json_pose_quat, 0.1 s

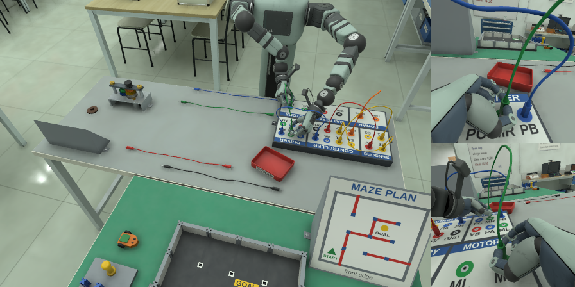R 538 146 59, 45 70 -55, 87 -49 8, 2, tips 16 28 90, 15 48 91, 6 38 53, -8 36 47. L 717 159 57, 19 -78 -60, -97 -26 2, 2, tips 15 -28 90, 17 -48 91, 5 -38 53, -9 -36 47. Base. Camera 1630 155 925, -65 -23 -73, -29 96 -5
{"right": {"position": [0.538, 0.146, 0.059], "rotation": [0.209, -0.751, -0.460, -0.425], "gripper": 0.002, "thumb": [0.016, 0.028, 0.090], "index": [0.015, 0.048, 0.091], "middle": [0.006, 0.038, 0.053], "ring": [-0.008, 0.036, 0.047]}, "left": {"position": [0.717, 0.159, 0.057], "rotation": [0.281, 0.712, -0.541, 0.349], "gripper": 0.002, "thumb": [0.015, -0.028, 0.090], "index": [0.017, -0.048, 0.091], "middle": [0.005, -0.038, 0.053], "ring": [-0.009, -0.036, 0.047]}, "base": [0.000, 0.000, 0.000]}

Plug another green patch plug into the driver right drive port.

{"right": {"position": [0.538, 0.146, 0.052], "rotation": [0.209, -0.752, -0.460, -0.424], "gripper": 0.000, "thumb": [0.016, 0.037, 0.086], "index": [0.017, 0.040, 0.087], "middle": [0.006, 0.038, 0.052]}, "left": {"position": [0.717, 0.159, 0.050], "rotation": [0.281, 0.712, -0.541, 0.348], "gripper": 0.000, "thumb": [0.015, -0.038, 0.085], "index": [0.017, -0.038, 0.086], "middle": [0.005, -0.037, 0.053]}}
